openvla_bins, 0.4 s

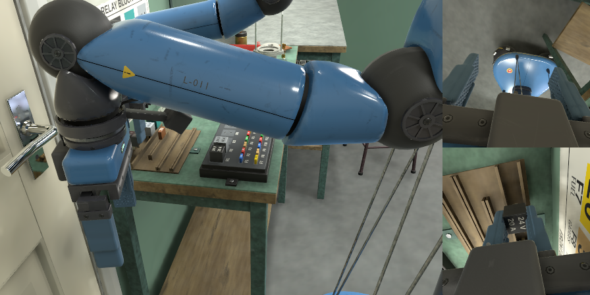R -204 -28 904, 4 86 51, -98 -8 20, 27. L -126 94 473, 4 86 51, -5 -51 86, 94. Base. Camera 1303, -4 -86 -51

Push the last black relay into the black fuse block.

183 110 119 128 128 128 2 128 128 128 128 128 128 255 128 128 128
